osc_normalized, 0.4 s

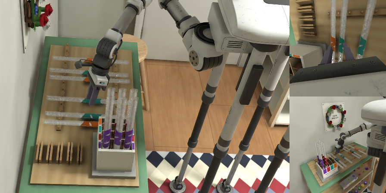R 662 40 120, 21 27 -94, 26 -94 -21, 34. Base. Camera 688 1304 1366, -13 -71 -69, -99 6 13

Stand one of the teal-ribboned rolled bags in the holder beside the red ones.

[0.117, 0.025, -0.154, -0.251, 0.253, -0.260, 0.38, 0.000, 0.000, 0.000]
